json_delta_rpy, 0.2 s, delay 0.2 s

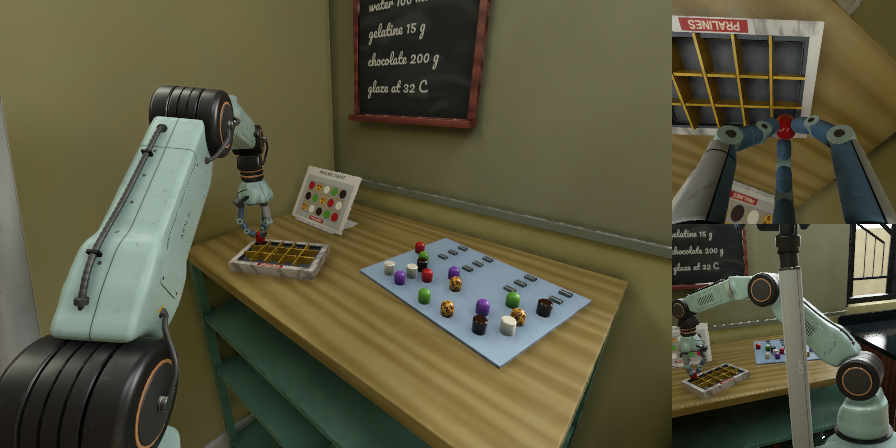R 426 445 70, 1 0 -100, -4 100 0, 18, tips 0 -15 147, 16 9 146, -16 9 146. Base. Camera -34 -344 454, 64 67 -39, 71 -70 -3

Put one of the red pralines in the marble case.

{"arm": {"position": {"x": -0.2, "y": 0.3, "z": -1.9}, "grip": 0.03}}
